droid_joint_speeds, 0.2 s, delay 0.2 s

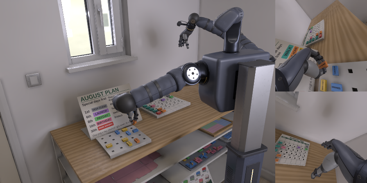R joints 108 18 -72 77 -110 97 -126, 614 -55 516, 0 0 -100, 100 0 0, 96, tips 15 -12 123, 21 106 124, 4 106 125, -13 107 122, -28 104 102. L joints -22 75 2 98 110 -47 -63, 412 427 90, 3 -5 -100, -64 76 -6, 17, tips 15 -30 124, 23 -62 125, 6 -62 125, -10 -43 56, -22 -42 51. Torso joints 765. Base. Camera -792 725 745, 90 -26 -34, -29 -95 -6

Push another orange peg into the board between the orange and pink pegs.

[0.00, 0.00, 0.00, -0.01, 0.00, 0.00, -0.01, 0.00, 0.000, 0.000, 0.000, 0.000, 0.000, 0.000, 0.000, 0.000, 0.000, 0.000, 0.000, 0.000, 0.000, 0.000, 0.000, 0.96, -0.51, -0.68, 0.15, -1.27, -0.14, 1.42, 0.97, 0.000, 0.005, 0.000, 0.000, -0.005, 0.000, 0.000, 0.000, 0.000, 0.000, 0.000, 0.000, 0.000, 0.000, 0.000, 0.000, 0.000, 0.000, 0.00]
